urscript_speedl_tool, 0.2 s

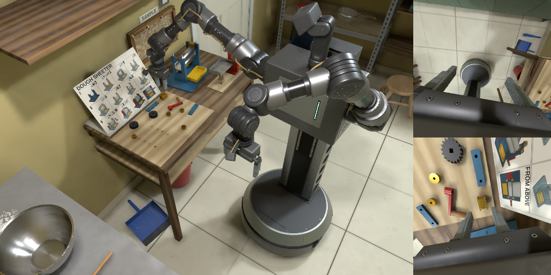R -304 1108 1435, 0 100 1, -82 -1 57, 41. L 76 885 690, 0 100 0, -75 0 66, 110. Base. Camera 1213, -4 73 68, 100 5 0

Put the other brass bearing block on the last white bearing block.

speedl(in_tool([0.002, 0.001, 0.001, 0.02, 0.01, 0.01]), a=5) # right
rq_move(159) # right
speedl(in_tool([0.000, 0.000, 0.000, 0.00, 0.00, 0.00]), a=5) # left
rq_move(0) # left
set_base([0.000, 0.000, 0.00])
